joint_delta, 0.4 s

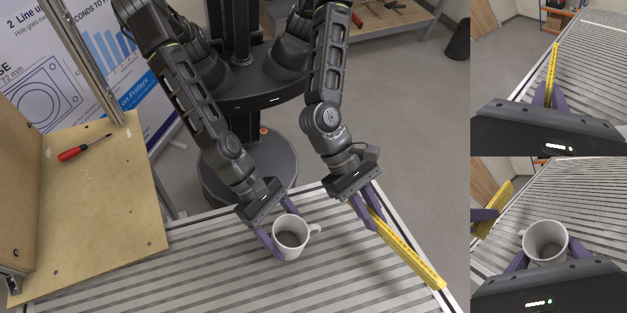R joints 3 32 7 100 32 9 111, 696 -97 949, 64 40 -66, 53 -85 0, 78. L joints -37 46 -19 87 110 -40 86, 719 89 982, 69 31 -65, 30 -94 -13, 17. Torso joints 529. Camera 873 -242 1581, -57 11 -82, 27 96 -5

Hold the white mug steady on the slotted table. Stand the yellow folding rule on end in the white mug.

R499500499500500500500485 L541433578495521480121484
